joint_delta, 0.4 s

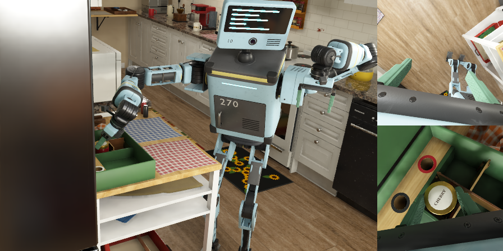R joints 115 46 -100 75 -119 94 -67, 604 -471 78, 7 -57 -82, -99 -12 0, 62. L joints 23 125 26 116 131 -93 36, 351 357 325, 0 0 -100, 0 -100 0, 110. Torso joints 427. Base. Camera 1952 424 848, -86 -32 -39, -37 93 6

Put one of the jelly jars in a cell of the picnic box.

R499500500498499498499510 B500500500
